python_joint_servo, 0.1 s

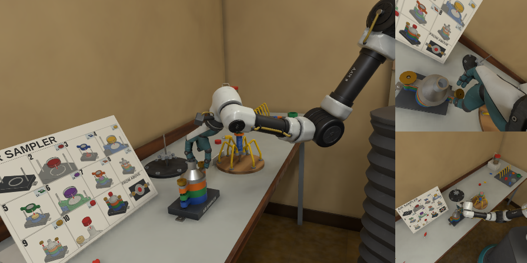R joints 20 17 90 -15 -90 57, 491 -425 113, 0 0 -100, 47 -88 0, 33, tips 14 21 125, 24 68 125, 6 70 125, -10 43 56, -22 42 51. Torso joints 402. Base. Camera 796 371 461, -35 -90 -28, -92 38 -7
arm.servo_j([0.344, 0.296, 1.579, -0.264, -1.576, 0.987])
arm.gripper.move(0.033)
arm.move_thumb(0.014, 0.021, 0.125)
arm.move_index(0.024, 0.068, 0.125)
arm.move_middle(0.006, 0.070, 0.125)
arm.move_ring(-0.010, 0.043, 0.056)
arm.move_little(-0.022, 0.042, 0.051)
torso.move(0.402)
base.move(0.000, 0.000, 0.000)

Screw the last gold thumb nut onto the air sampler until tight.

arm.servo_j([0.399, 0.300, 1.495, -0.260, -1.535, 0.977])
arm.gripper.move(0.020)
arm.move_thumb(0.014, 0.026, 0.124)
arm.move_index(0.024, 0.069, 0.125)
arm.move_middle(0.006, 0.069, 0.125)
arm.move_ring(-0.011, 0.043, 0.056)
arm.move_little(-0.021, 0.042, 0.051)
